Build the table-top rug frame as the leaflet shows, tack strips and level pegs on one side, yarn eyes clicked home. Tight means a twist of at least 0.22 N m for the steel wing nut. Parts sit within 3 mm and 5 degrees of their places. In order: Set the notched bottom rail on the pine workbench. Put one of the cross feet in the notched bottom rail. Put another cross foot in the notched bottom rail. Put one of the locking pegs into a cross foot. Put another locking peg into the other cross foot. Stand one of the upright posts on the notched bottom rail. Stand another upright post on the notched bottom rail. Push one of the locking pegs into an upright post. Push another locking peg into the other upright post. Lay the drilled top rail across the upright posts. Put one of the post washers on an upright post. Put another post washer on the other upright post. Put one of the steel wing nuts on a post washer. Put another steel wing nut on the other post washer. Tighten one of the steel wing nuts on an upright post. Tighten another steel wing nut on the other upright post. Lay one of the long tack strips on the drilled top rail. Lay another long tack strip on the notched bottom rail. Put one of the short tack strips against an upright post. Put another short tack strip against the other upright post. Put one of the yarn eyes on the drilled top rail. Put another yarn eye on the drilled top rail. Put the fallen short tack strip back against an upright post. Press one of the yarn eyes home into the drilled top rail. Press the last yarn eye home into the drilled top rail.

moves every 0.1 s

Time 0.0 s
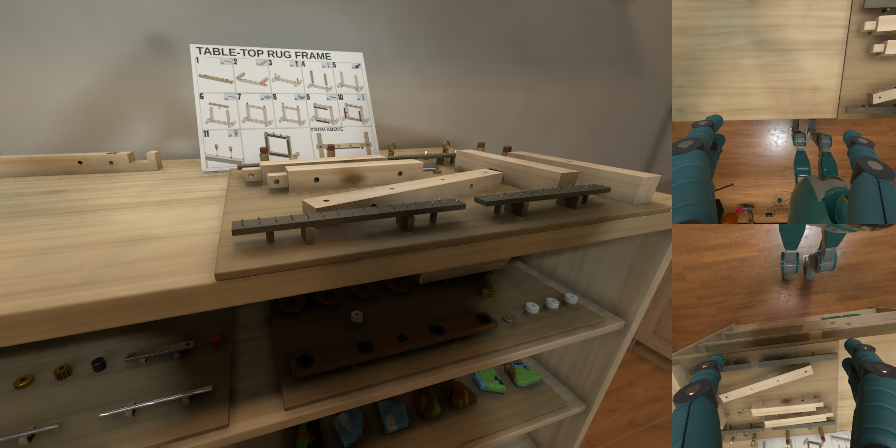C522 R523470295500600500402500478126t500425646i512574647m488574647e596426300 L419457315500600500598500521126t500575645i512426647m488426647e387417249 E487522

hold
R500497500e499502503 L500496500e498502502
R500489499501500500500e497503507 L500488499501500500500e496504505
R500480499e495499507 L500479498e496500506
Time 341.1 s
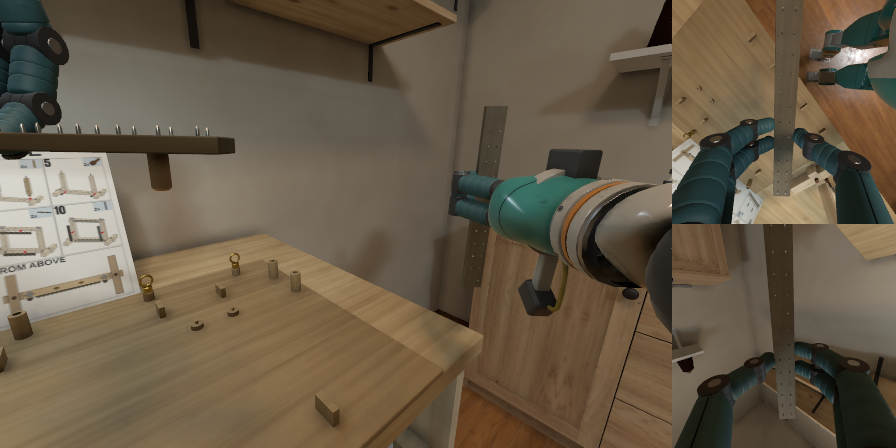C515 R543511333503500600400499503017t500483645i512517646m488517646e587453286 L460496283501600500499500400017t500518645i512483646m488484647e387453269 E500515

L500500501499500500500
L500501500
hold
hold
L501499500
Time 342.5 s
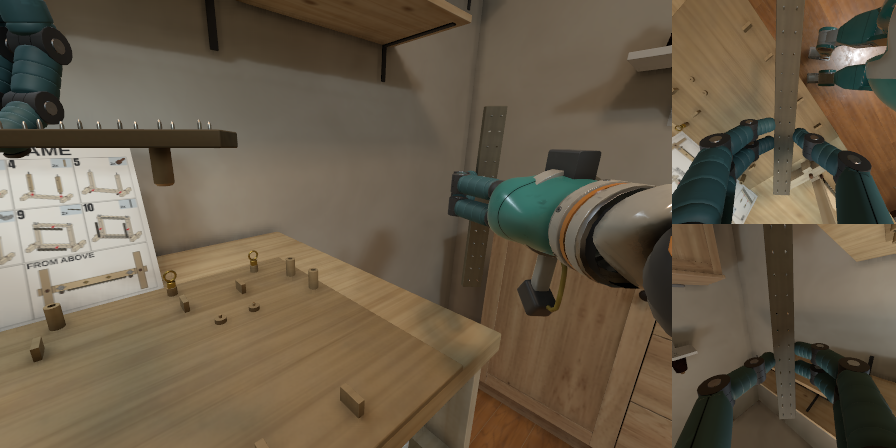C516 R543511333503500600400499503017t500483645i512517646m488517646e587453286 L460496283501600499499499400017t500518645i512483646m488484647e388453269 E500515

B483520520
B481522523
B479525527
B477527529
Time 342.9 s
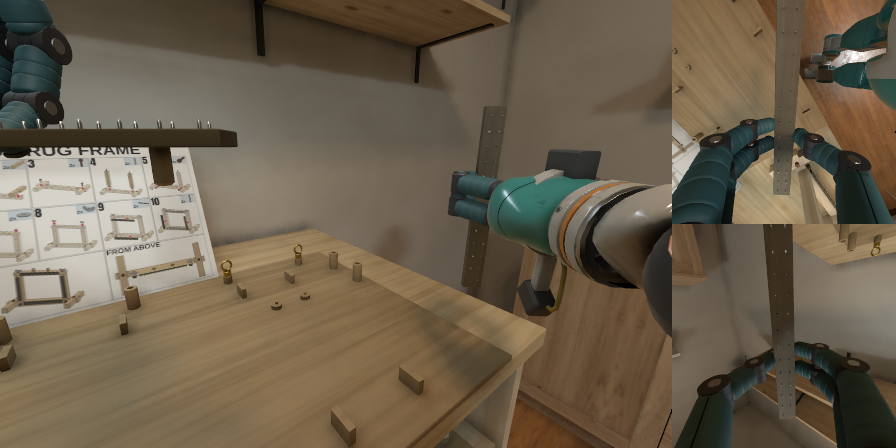C516 R543511333503500600400499503017t500483645i512517646m488517646e584453286 L460496283501600499499499400017t500518645i512483646m488484647e385453267 E500515

B475529531
B473531534
B471533536
B470535537
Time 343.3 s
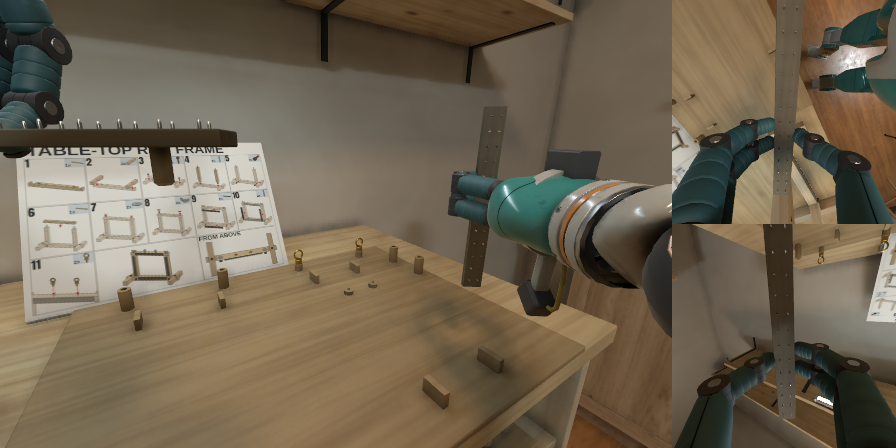C516 R543511333503500600400499503017t500483645i512517646m488517646e587453286 L460496283501600499499499400017t500518645i512483646m488484647e387453269 E500515

B468536538
B468537539
B467537540
B467537541
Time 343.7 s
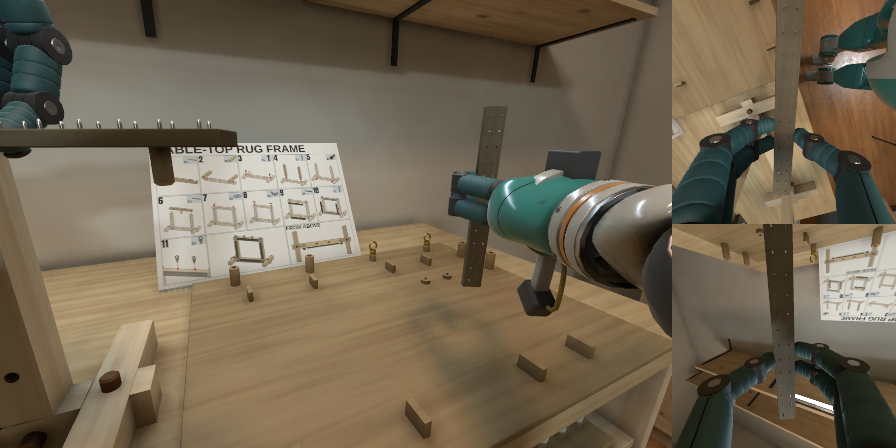C515 R543511333503500600400499503017t500483645i512517646m488517646e587453286 L460496283501600500499500400017t500518645i512483646m488484647e388453269 E500515

B467538541
B467537540
B468537540
B469536539
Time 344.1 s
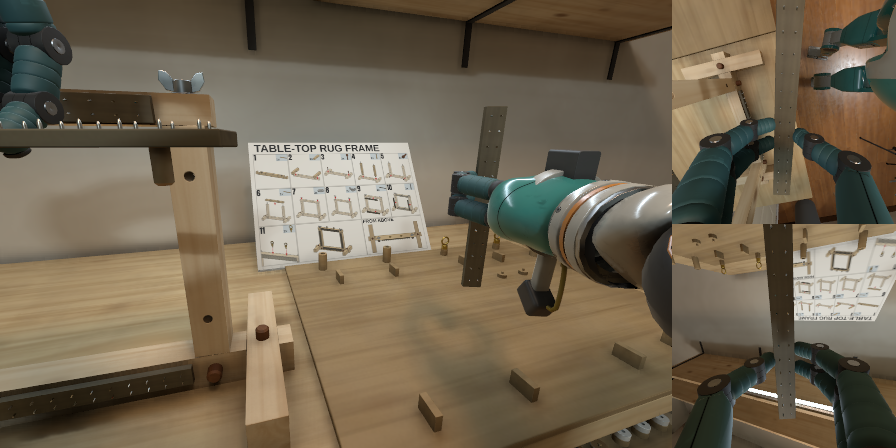C515 R543511333503500600400499503017t500483645i512517646m488517646e587453286 L460496283501600500499500400017t500518645i512483646m488484647e388453269 E500515

B469535538
B470533536
B472532534
B474530532
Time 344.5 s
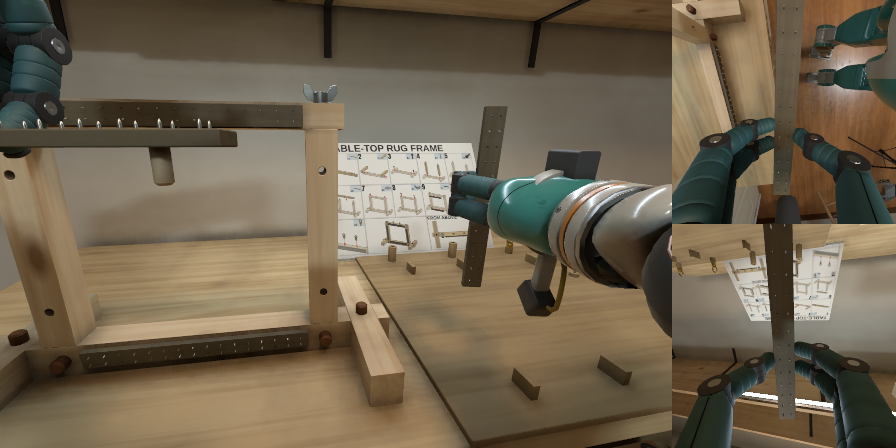C515 R543511333503500600400499503017t500483645i512517646m488517646e587453286 L460496283501600500499500400017t500518645i512483646m488484647e388453269 E500515

B476528530
B478526528
B481523525
B483520522
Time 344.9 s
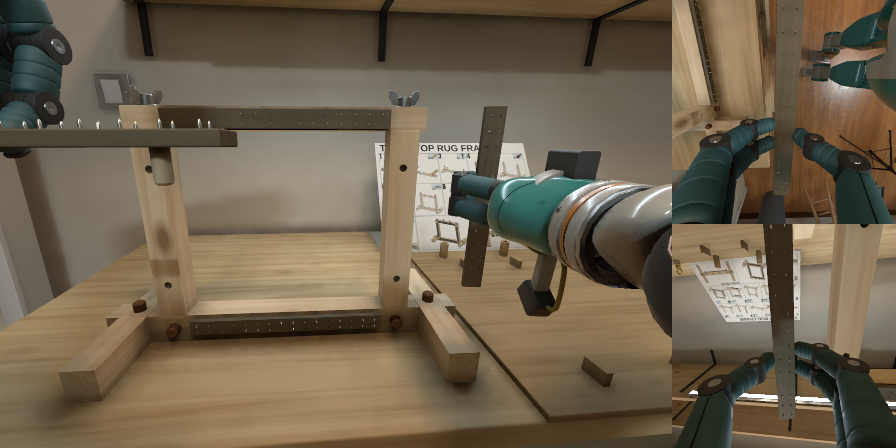C515 R543511333503500600400499503017t500483645i512517646m488517646e587453286 L460496283501600500499500400017t500518645i512483646m488484647e388453269 E500515

B485517518
B488514515
B491511512
B494508508
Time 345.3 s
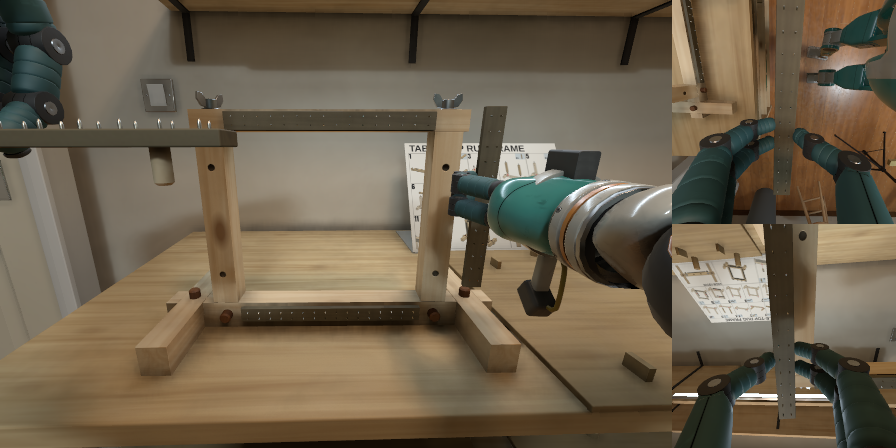C515 R543511333503500600400499503017t500483645i512517646m488517646e587453286 L460496283501600500499500400017t500518645i512483646m488484647e388453269 E500515

B496505504
hold
hold
hold
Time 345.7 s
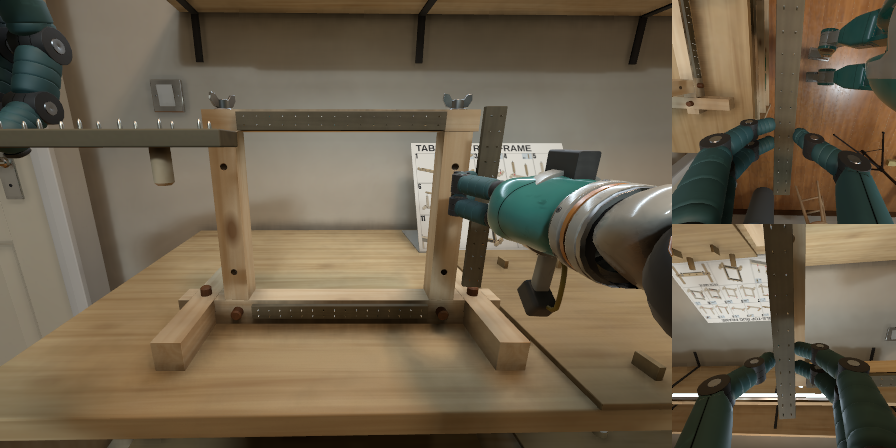C515 R543511333503500600400499503017t500483645i512517646m488517646e587453286 L460496283501600500499500400017t500518645i512483646m488484647e388453269 E500515

hold
hold
R500515499500499500500e506519501 L500504507507505502500
R502529500e512536501 L500508515515510505500
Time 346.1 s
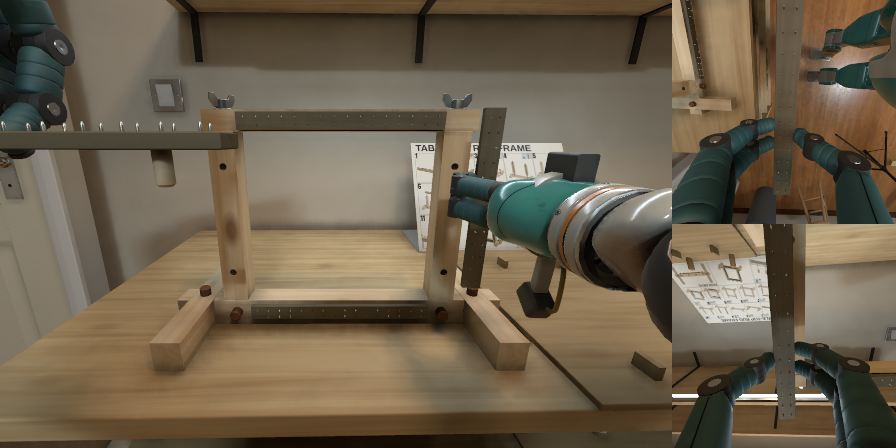C515 R542511333503500600400499503017t500483645i512517646m488517646e588456286 L460496283501600501499501400017t500518645i512483646m488484647e388453269 E500515

R503525508500499500500e514532498 L501512522521515508500
R502510516e513517496 L502514528525519511500
R501503516e510508496 L503514533526521513500
R500502513e507505497 L504514537525521515500
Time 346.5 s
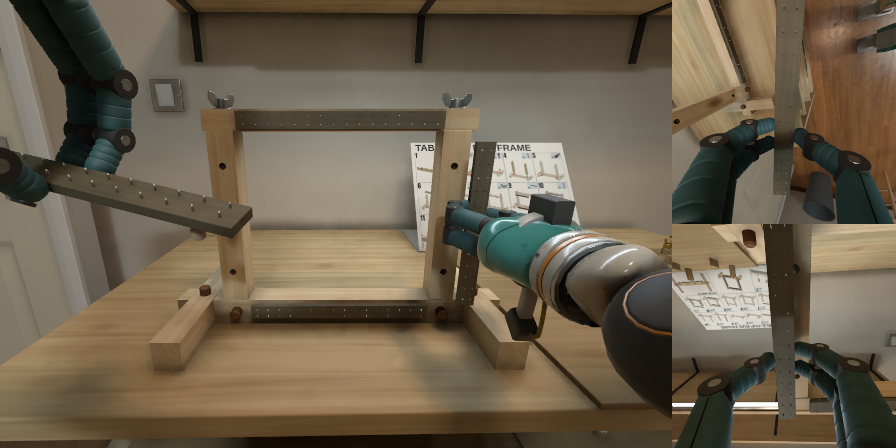C515 R543520338502500600400499502017t500483645i512517646m488517646e593466285 L461502297491592539468534412017t500518645i512484646m488484647e391456273 E500515

R500499508 L506513540524521516500
L506516540523521518500
L504519536523521520500
L502520531523520520500
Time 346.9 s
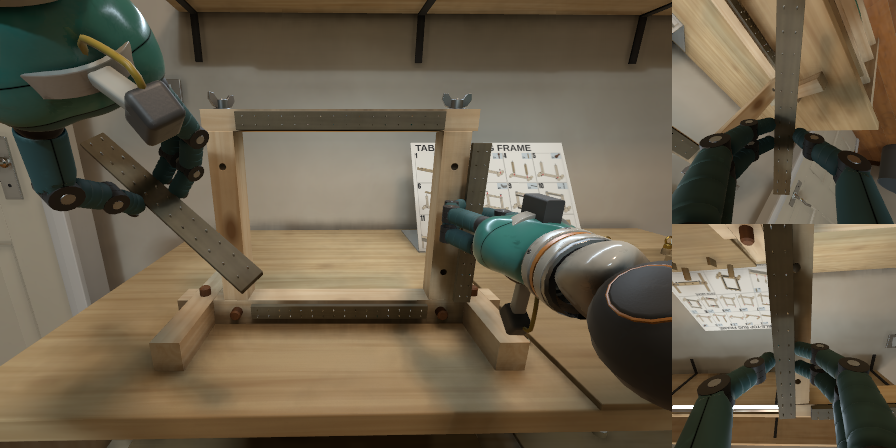C515 R543520340502500600400499502017t500483645i512517646m488517646e594466285 L463509314487569571433547442017t500518645i512484646m488484647e396462278 E500515

L499520524522519521500e503515503
L495519518521518522500e500513501
L493516513522518523500e497513499
L492513511522517524500e496513498
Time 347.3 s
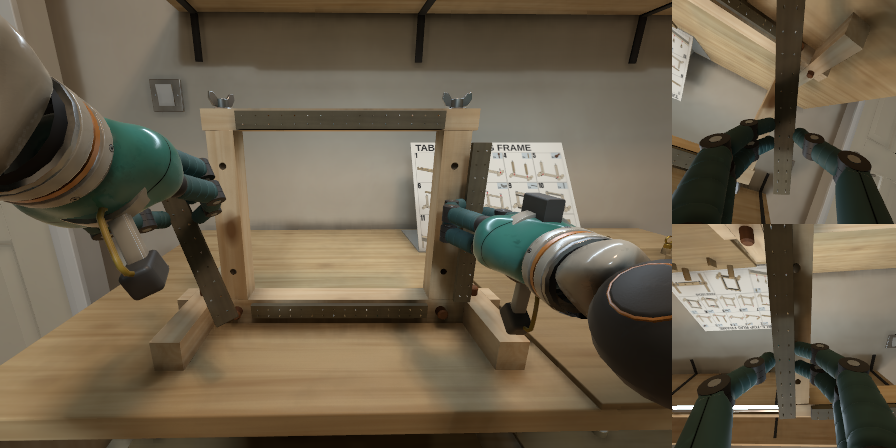C515 R543520340502500600400499502017t500483645i512517646m488517646e594466285 L462515323491542590411536474017t500518645i512484646m488484647e396468278 E500515

L493510514523515524500e498511498
L496511518522513523500e501510500
L499509523517510518500e503506502
L500507527511507511500e504502503
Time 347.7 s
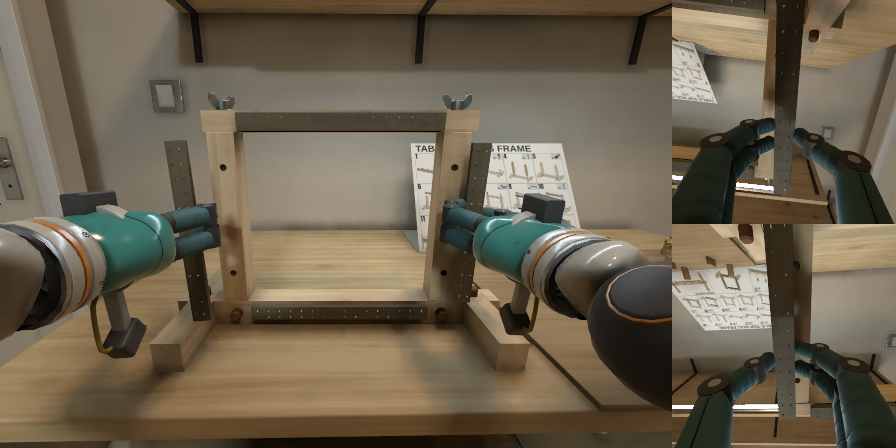C515 R543520340502500600400499502017t500483645i512517646m488517646e594466284 L460520331504507600400504503017t500518645i512484646m488484647e397473278 E500515

L501502523505504505500
L501499516
L500499508500500500500
hold
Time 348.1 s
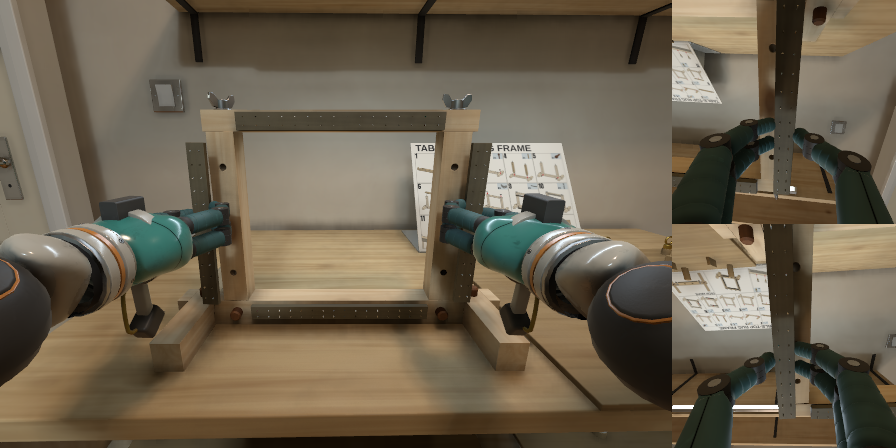C515 R543520340502500600400499502017t500483645i512517646m488517646e594466284 L460521339507502600400499507017t500518645i512484646m488484647e397472279 E500515

hold
hold
hold
R495500502 L505500502502500499500
R491500503500501499500 L510501504503500499500
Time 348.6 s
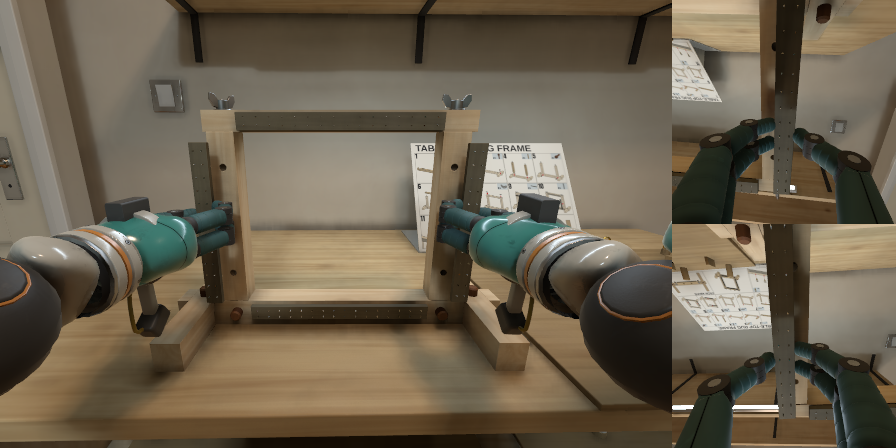C515 R542520340502500600400499502017t500483645i512517646m488517646e593467285 L462521339507500600400500507017t500518645i512484646m488484647e398473279 E500515

R490501504 L510502505
R492501504 L508501505501499500500
R495500504 L505500504
R497500503 L503500503500500500500
